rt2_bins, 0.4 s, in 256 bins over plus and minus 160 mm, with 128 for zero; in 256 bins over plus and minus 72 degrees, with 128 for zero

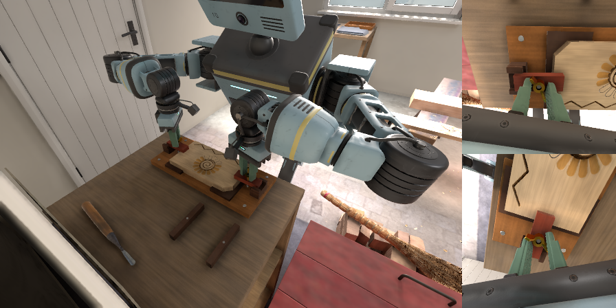R 377 -180 74, -1 -1 -100, 86 52 -1, 23. L 376 108 75, 0 0 -100, -21 -98 0, 23. Base. Camera 776 333 532, -62 -44 -64, -57 82 -2

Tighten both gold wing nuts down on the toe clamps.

0 128 128 128 128 128 77 205 129 128 128 128 128 76 204 128 128 128
